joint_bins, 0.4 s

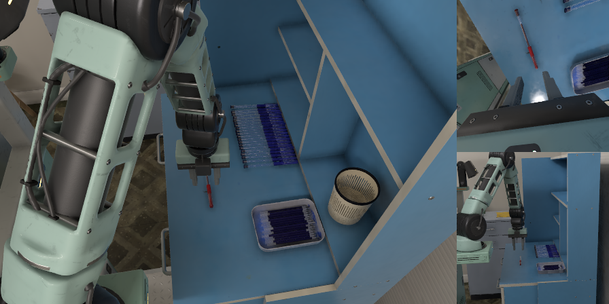R joints -48 34 10 127 -17 21 -11, 433 207 108, 0 -1 -100, 99 -11 0, 40. Torso joints 668. Camera 418 -259 795, 9 61 -78, 99 -16 -1

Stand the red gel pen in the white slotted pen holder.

123 145 119 128 116 109 122 93 128
